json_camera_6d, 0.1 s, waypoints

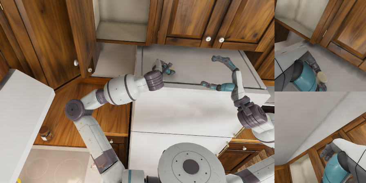R 327 -89 818, -85 -38 36, 41 -91 -2, 100, tips 22 -2 153, 30 119 154, 6 118 154. L 193 -132 1085, 72 6 69, 49 66 -57, 18, tips 21 -31 153, 23 -83 155, 9 -56 78. Camera 1387, 7 -68 -73
{"right": {"position": [0.327, -0.089, 0.818], "rotation": [-0.336, -0.134, -0.932, 0.406, -0.914, -0.015], "gripper": 0.100, "thumb": [0.022, -0.002, 0.153], "index": [0.030, 0.119, 0.154], "middle": [0.006, 0.118, 0.154]}, "left": {"position": [0.193, -0.132, 1.085], "rotation": [0.492, -0.748, -0.446, 0.491, 0.661, -0.567], "gripper": 0.018, "thumb": [0.021, -0.031, 0.153], "index": [0.023, -0.083, 0.155], "middle": [0.009, -0.056, 0.078]}}

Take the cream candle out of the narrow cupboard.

{"right": {"position": [0.326, -0.089, 0.819], "rotation": [-0.333, -0.144, -0.932, 0.414, -0.910, -0.007], "gripper": 0.101, "thumb": [0.022, -0.002, 0.153], "index": [0.030, 0.118, 0.155], "middle": [0.006, 0.118, 0.154]}, "left": {"position": [0.191, -0.126, 1.091], "rotation": [0.491, -0.748, -0.446, 0.491, 0.661, -0.568], "gripper": 0.003, "thumb": [0.022, -0.050, 0.148], "index": [0.025, -0.065, 0.150], "middle": [0.009, -0.056, 0.078]}}
